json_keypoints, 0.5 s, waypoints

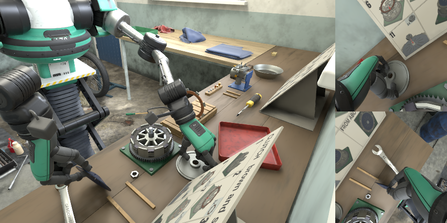R 523 -136 90, 8 67 -74, -1 -74 -67, 0, tips 15 41 123, 16 54 124, 7 45 63, -10 43 56, -22 42 51. L 660 111 2, 1 -1 -100, -100 0 -1, 28, tips 16 -17 106, 16 -77 107, 6 -44 72, -10 -41 63, -22 -40 57. Base. Camera 858 -232 436, -56 63 -54, 75 67 0
{"right": {"points": [514.4, -215.9, 179.3, 523.5, -128.6, 96.8, 523.4, -143.5, 83.5], "thumb": [15.0, 41.1, 123.4], "index": [16.5, 53.5, 124.4], "middle": [6.7, 45.1, 62.6], "ring": [-9.7, 42.8, 55.9], "little": [-21.9, 42.1, 51.1]}, "left": {"points": [659.4, 112.2, 122.5, 636.3, 111.3, 2.3, 684.5, 111.3, 2.7], "thumb": [16.2, -17.3, 106.5], "index": [16.0, -77.4, 107.2], "middle": [6.4, -43.6, 72.3], "ring": [-10.0, -40.6, 62.8], "little": [-21.6, -39.5, 56.6]}, "base": [0.0, 0.0, 0.000]}

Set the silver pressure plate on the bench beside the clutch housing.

{"right": {"points": [515.2, -214.3, 176.8, 524.3, -126.8, 94.5, 524.2, -141.7, 81.1], "thumb": [17.0, 48.1, 121.4], "index": [17.5, 46.5, 121.4], "middle": [6.6, 45.2, 63.2], "ring": [-9.8, 43.1, 55.8], "little": [-21.4, 41.3, 51.1]}, "left": {"points": [659.6, 112.4, 175.0, 638.0, 111.2, 54.8, 682.5, 111.4, 55.1], "thumb": [16.1, -19.0, 106.8], "index": [16.7, -74.8, 107.4], "middle": [6.4, -43.7, 74.0], "ring": [-10.0, -40.5, 64.8], "little": [-21.1, -39.5, 58.9]}, "base": [-0.1, 0.0, 0.000]}
